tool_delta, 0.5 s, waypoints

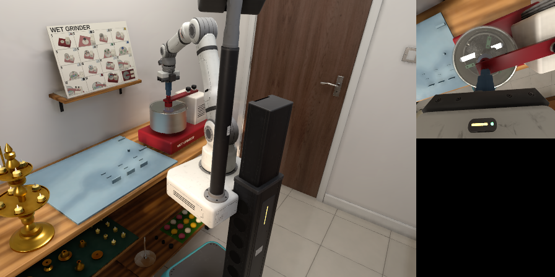R -180 535 1543, -1 100 1, 76 0 65, 0. Base. Camera 1611, 3 46 89, 100 -6 0

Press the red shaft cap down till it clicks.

R500500498500499500532 B500500500
